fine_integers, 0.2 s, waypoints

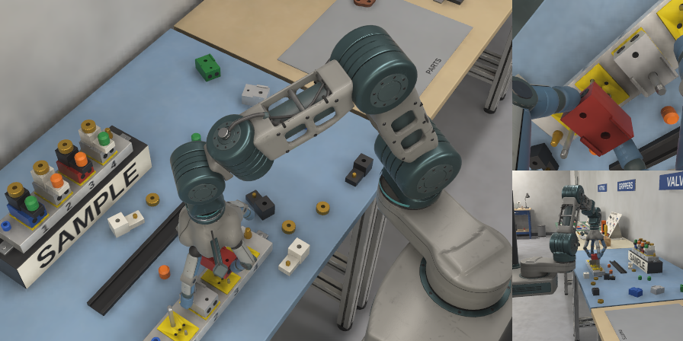R 427 227 102, 0 -12 -99, 100 5 0, 50, tips 0 -35 157, 98 0 156, 0 35 157, -97 0 156. Base. Camera -19 742 1149, 37 -52 -77, -82 -57 0
42692,22703,10172,21071,22095,-1349,5027,0,-3459,15655,9776,0,15576,0,3467,15701,-9729,0,15575,0,0,0

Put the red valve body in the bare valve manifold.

42696,22713,8561,21073,22095,-1334,3575,0,-2198,15220,9738,0,15593,0,1440,14940,-9694,0,15591,6,1,-1
